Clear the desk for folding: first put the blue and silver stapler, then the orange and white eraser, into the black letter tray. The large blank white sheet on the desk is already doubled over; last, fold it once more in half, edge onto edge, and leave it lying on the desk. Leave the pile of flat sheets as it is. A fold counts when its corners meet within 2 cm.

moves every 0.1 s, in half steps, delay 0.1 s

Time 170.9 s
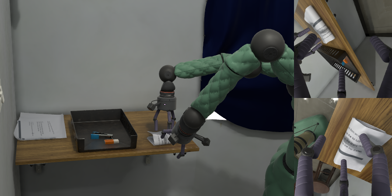C517 R527665665501599487403504523072e613591673 L535662624482571568518570431102e595549559

R514538466e497522475
R512540473503496500500
R508528483
R507516490
R504504496
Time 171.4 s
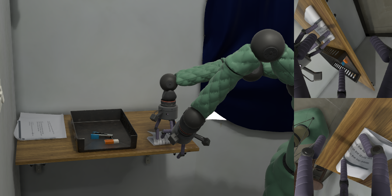C517 R529672659503600494401504515072e613594668 L535662624482571568518570431102e595549559

hold
hold
R503504503
R501510507
R500514508
R499514510
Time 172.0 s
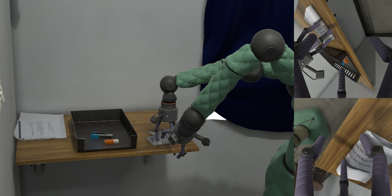C517 R529673659503600493401504515072e613594668 L535662624482571568518570431102e595549559

R499510510
R500510511
R499508513
R499508513
R500508511
